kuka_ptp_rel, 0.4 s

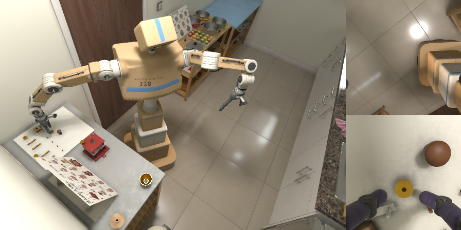R joints -7 87 -97 53 17 33 95, -15 -742 52, 0 0 -100, 100 8 0, 37, tips 0 -27 146, 0 27 147. L joints 126 -12 104 91 84 34 -76, 385 415 402, 0 0 -100, 0 -100 0, 126, tips 0 75 146, 0 -74 147. Torso joints 642. Base. Camera 955 -293 1305, -54 29 -79, 34 93 10

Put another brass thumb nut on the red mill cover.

R: PTP_REL {A1 -0.34, A2 -5.00, A3 0.91, A4 -6.12, A5 -0.55, A6 1.08, A7 0.40}
R: GRIP(36.8)
L: PTP_REL {A1 -0.03, A2 0.09, A3 0.02, A4 -0.08, A5 -0.01, A6 0.00, A7 -0.01}
